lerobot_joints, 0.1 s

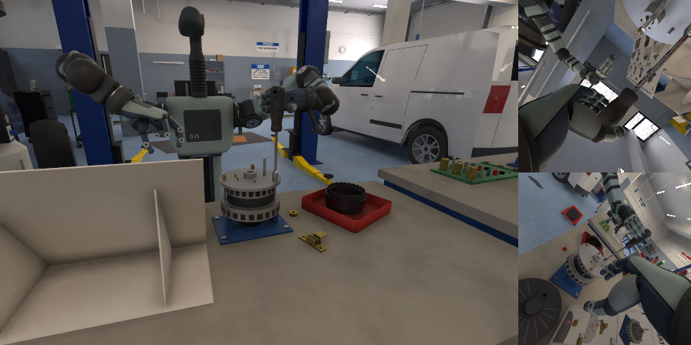R joints 135 35 43 77 8 -62 -83, 551 -139 242, 3 21 -98, 11 97 22, 53, tips 13 7 104, 20 72 105, 6 72 106, -8 34 55. L joints 134 38 23 84 -53 -25 -138, 614 119 330, 85 -53 0, 53 85 -1, 46, tips 13 -10 104, 17 -69 105, 3 -69 105, -10 -69 102. Torso joints 621. Base. Camera 1193 -116 384, -90 30 -33, 31 95 1
{"right_j1.pos": 134.9, "right_j2.pos": 35.0, "right_j3.pos": 42.7, "right_j4.pos": 76.7, "right_j5.pos": 8.4, "right_j6.pos": -62.0, "right_j7.pos": -83.3, "right_grip.pos": 66, "right_thumb_x.pos": 12.8, "right_thumb_y.pos": 6.6, "right_thumb_z.pos": 104.3, "right_index_x.pos": 19.9, "right_index_y.pos": 72.3, "right_index_z.pos": 105.4, "right_middle_x.pos": 5.5, "right_middle_y.pos": 72.3, "right_middle_z.pos": 105.6, "right_ring_x.pos": -8.3, "right_ring_y.pos": 33.9, "right_ring_z.pos": 55.2, "left_j1.pos": 134.1, "left_j2.pos": 37.5, "left_j3.pos": 23.3, "left_j4.pos": 84.1, "left_j5.pos": -53.3, "left_j6.pos": -24.7, "left_j7.pos": -138.4, "left_grip.pos": 57, "left_thumb_x.pos": 12.5, "left_thumb_y.pos": -10.2, "left_thumb_z.pos": 104.5, "left_index_x.pos": 17.2, "left_index_y.pos": -68.8, "left_index_z.pos": 105.2, "left_middle_x.pos": 3.3, "left_middle_y.pos": -68.9, "left_middle_z.pos": 105.2, "left_ring_x.pos": -10.4, "left_ring_y.pos": -69.3, "left_ring_z.pos": 102.4, "t1.pos": 620.7, "forward.pos": 0.0, "left.pos": 0.0, "turn_left.pos": 0.0}

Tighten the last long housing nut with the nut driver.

{"right_j1.pos": 134.9, "right_j2.pos": 35.0, "right_j3.pos": 42.7, "right_j4.pos": 76.7, "right_j5.pos": 8.4, "right_j6.pos": -62.0, "right_j7.pos": -83.3, "right_grip.pos": 66, "right_thumb_x.pos": 12.8, "right_thumb_y.pos": 6.8, "right_thumb_z.pos": 104.3, "right_index_x.pos": 19.9, "right_index_y.pos": 72.7, "right_index_z.pos": 105.4, "right_middle_x.pos": 5.1, "right_middle_y.pos": 72.4, "right_middle_z.pos": 105.1, "right_ring_x.pos": -8.8, "right_ring_y.pos": 33.6, "right_ring_z.pos": 54.5, "left_j1.pos": 141.7, "left_j2.pos": 36.6, "left_j3.pos": 18.6, "left_j4.pos": 95.1, "left_j5.pos": -46.3, "left_j6.pos": -11.1, "left_j7.pos": -142.9, "left_grip.pos": 57, "left_thumb_x.pos": 12.2, "left_thumb_y.pos": -9.5, "left_thumb_z.pos": 104.7, "left_index_x.pos": 17.2, "left_index_y.pos": -69.1, "left_index_z.pos": 105.0, "left_middle_x.pos": 3.0, "left_middle_y.pos": -69.1, "left_middle_z.pos": 105.4, "left_ring_x.pos": -10.5, "left_ring_y.pos": -69.4, "left_ring_z.pos": 102.5, "t1.pos": 620.7, "forward.pos": 0.0, "left.pos": 0.1, "turn_left.pos": 0.0}
